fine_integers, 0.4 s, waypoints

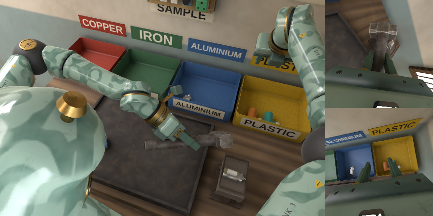R 736 -218 253, 50 7 -86, 16 -99 1, 48. L 448 -105 132, 10 -77 -63, -62 -54 56, 29. Base. Camera 86 -189 711, 58 29 -76, 45 -89 0
73649,-21769,25300,-29887,-2517,-8183,4831,44780,-10549,13167,21830,-7115,4755,2901,0,0,0

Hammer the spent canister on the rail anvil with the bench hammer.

73606,-21808,25330,-29887,-2519,-8194,4831,46087,-9496,11106,24036,-5495,6643,43,5,2,0
